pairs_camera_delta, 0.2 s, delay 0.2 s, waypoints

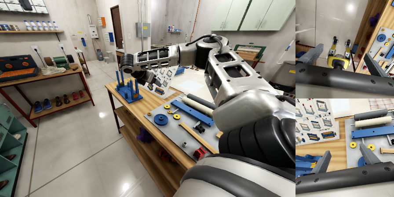R 33 -92 568, 54 23 81, 72 38 -58, 78. L -245 -135 126, 0 82 57, 77 -36 53, 110. Base. Head -40 34. Camera 490, 0 -83 -56

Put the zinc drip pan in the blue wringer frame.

R: position x=+135 y=+51 z=+5 rotation rx=-11.0 ry=-21.9 rz=-6.4 | L: position x=+0 y=+0 z=+0 rotation rx=+0.0 ry=+0.0 rz=+0.1 | base forward=+1 left=+0 turn_left=+0.0 | head pan=+0.6 tilt=+0.0
